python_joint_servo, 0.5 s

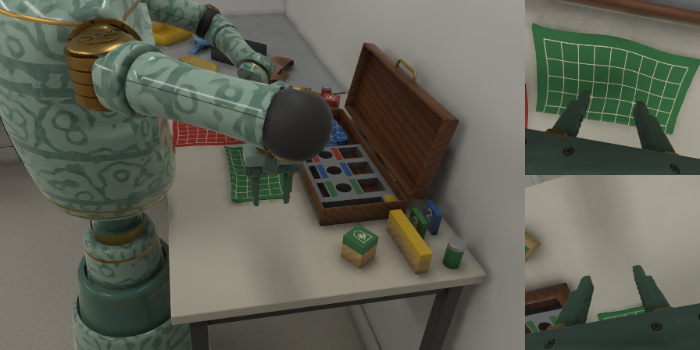R joints 97 48 -117 131 -130 83 -23, 327 -193 941, 0 0 -100, -100 9 0, 52. L joints 68 34 -91 113 -149 101 41, 372 117 882, 1 0 -100, -14 -99 0, 57. Torso joints 381. Base. Camera 103 -958 1537, 21 80 -56, 97 -25 1
right.servo_j([1.696, 0.845, -2.045, 2.291, -2.271, 1.448, -0.408])
right.gripper.move(0.052)
left.servo_j([1.179, 0.599, -1.585, 1.964, -2.599, 1.758, 0.712])
left.gripper.move(0.057)
torso.move(0.381)
base.move(0.000, 0.000, 0.000)

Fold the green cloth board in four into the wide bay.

right.servo_j([1.704, 0.861, -2.050, 2.291, -2.265, 1.449, -0.427])
left.servo_j([1.175, 0.581, -1.577, 1.948, -2.604, 1.771, 0.748])
